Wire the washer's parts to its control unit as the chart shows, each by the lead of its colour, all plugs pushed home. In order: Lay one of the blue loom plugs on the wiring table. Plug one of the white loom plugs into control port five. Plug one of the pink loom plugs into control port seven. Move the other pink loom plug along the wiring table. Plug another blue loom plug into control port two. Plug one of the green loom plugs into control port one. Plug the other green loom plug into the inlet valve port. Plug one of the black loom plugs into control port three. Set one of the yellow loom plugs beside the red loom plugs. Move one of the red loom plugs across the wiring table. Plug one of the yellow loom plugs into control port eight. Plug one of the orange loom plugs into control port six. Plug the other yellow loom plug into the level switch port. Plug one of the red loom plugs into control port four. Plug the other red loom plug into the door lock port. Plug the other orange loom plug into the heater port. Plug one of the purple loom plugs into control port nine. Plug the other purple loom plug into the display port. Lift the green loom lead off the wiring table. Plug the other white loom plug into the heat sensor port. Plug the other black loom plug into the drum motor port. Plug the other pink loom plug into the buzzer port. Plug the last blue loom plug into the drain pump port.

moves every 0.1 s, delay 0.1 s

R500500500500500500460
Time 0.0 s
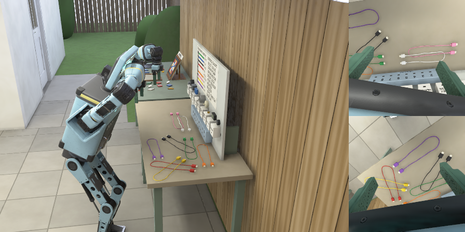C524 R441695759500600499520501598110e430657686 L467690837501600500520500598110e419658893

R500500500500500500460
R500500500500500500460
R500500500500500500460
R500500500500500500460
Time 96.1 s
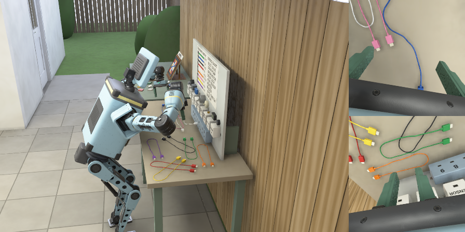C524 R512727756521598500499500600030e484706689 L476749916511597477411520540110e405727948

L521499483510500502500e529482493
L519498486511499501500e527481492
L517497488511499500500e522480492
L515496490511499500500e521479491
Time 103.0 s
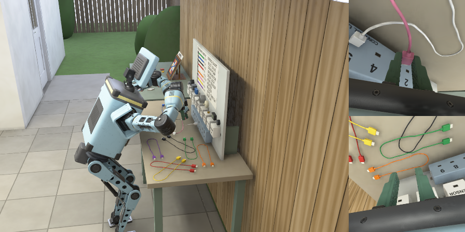C524 R512727756521598500499500600030e484706689 L522767846538586535433500575019e464704891

L514500447499522499500
L513500447499521499500
L513501447500521500500
L513502449500521500500
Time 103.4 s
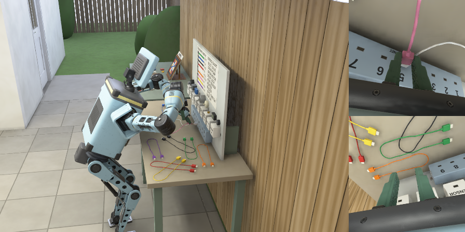C524 R512727756521598500499500600030e484706689 L527767823548586520460500592019e468706878

L513508458500519499500
L514514470500515499500
L515514485500508500500
L514511497500503500500
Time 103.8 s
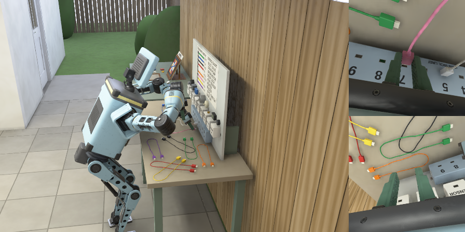C524 R512727756521598500499500600030e484706689 L533771806551585508484500599019e470711869

L509506501
hold
hold
hold
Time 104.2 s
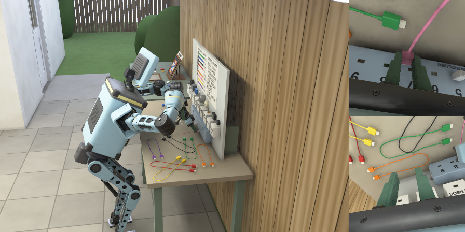C524 R512727756521598500499500600030e484706689 L536773806552585508486500599019e470713868

L501499509
L503498517
L506498515
L508499506
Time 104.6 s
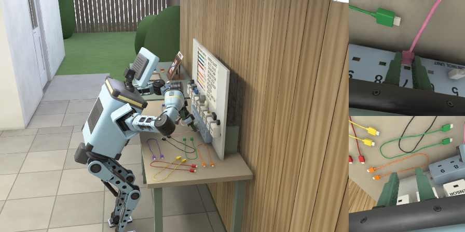C524 R512727756521598500499500600030e484706689 L537773811552585508486500599019e470712872

L509500501
L509500500
L510500502
L513500503
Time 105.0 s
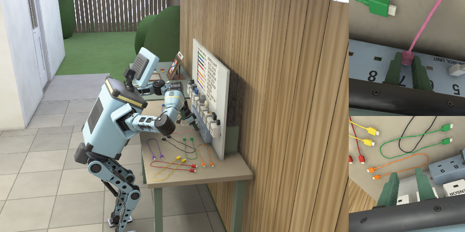C524 R512727756521598500499500600030e484706689 L540773811551586508486500599019e470713870

L515500503
L516500504
L508500502
L503500502
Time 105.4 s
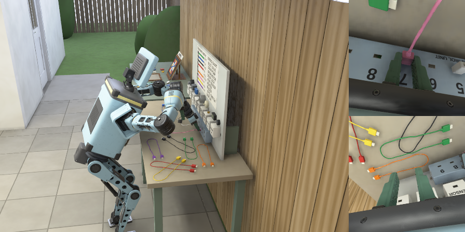C524 R512726756521598500499500600030e484706689 L542773812550587508485499599019e470714869

L502500502
hold
L502500501
hold
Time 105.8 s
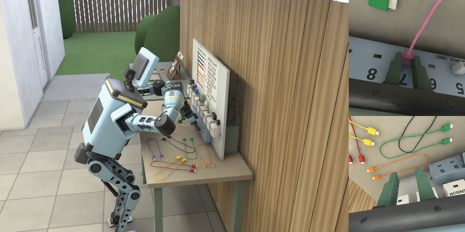C524 R512727756521598500499500600030e484706689 L542773812551586508486500599019e470714870

L500500500500500500500
hold
hold
hold
L500500500500500500511
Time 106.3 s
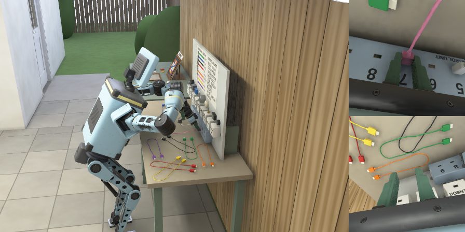C524 R512727756521598500499500600030e484706689 L542773812551586508486500599019e470714870

hold
hold
hold
hold
L496494503500499499500
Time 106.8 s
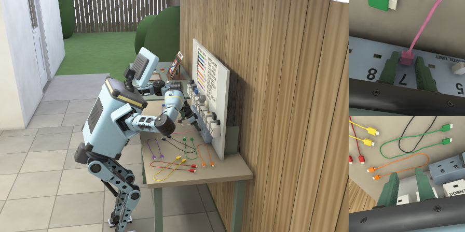C524 R512727756521598500499500600030e484706689 L542773812551586508486500599030e470714870

L490487507501497499500
L483485518500491500500
L478488530500485500500
L475492540500480500500
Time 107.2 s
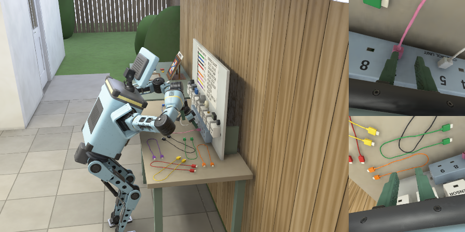C524 R512727756521598500499500600030e484706689 L536767819551585514473500596030e469708877

L474497546500477501500
L475499549499476501500
L475500548499476500500
L474500549500476501500
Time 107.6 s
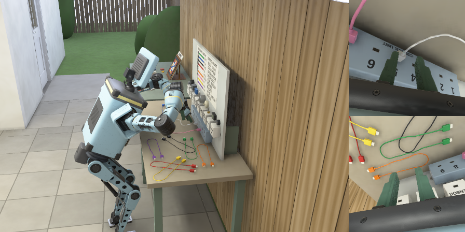C524 R512727756521598500499500600030e484706689 L525766839543585529442501582030e465705890

L473500549500476501500
L474501549500476501500
L474501548500476501500
L473500548500476501500e484496528
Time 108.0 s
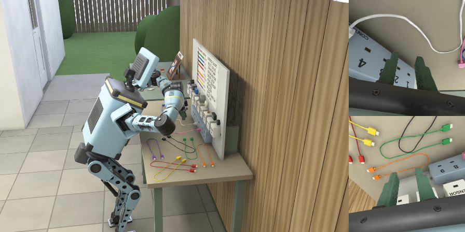C524 R512727756521598500499500600030e484706689 L514766860530586542418501557030e460704903

L473500548500476501500e482495528
L473500547500476500500
L473501545500476500500
L476501542500477501500
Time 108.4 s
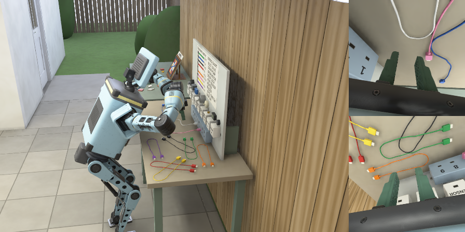C524 R512727756521598500499500600030e484706689 L503766881513586549403501524030e451703916

L479503537500480501500
L483505529500485500500
L489506518500490500500
L494504509500494501500
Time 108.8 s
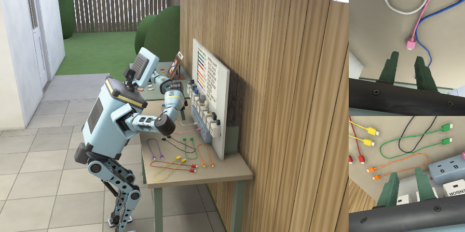C524 R512727756521598500499500600030e484706689 L496768894501586550400501500030e445705923

hold
hold
hold
hold
L500509505
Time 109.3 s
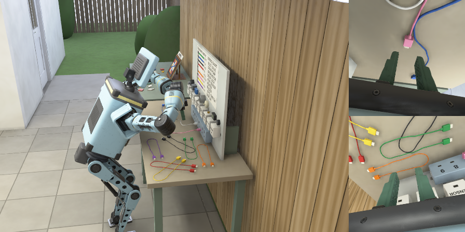C524 R512727756521598500499500600030e484706689 L495768895499586550400500498030e445705923

L499518510500499500500
L498526513
L499528513
L499524510
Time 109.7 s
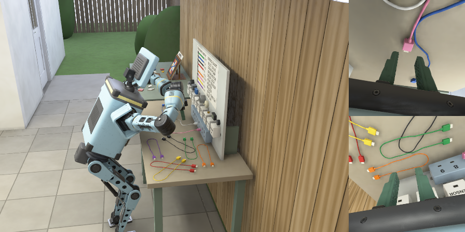C524 R512727756521598500499500600030e484706689 L495777899499587550400500497030e444710926

L499518506e500507502
L500510502e499501500
hold
hold
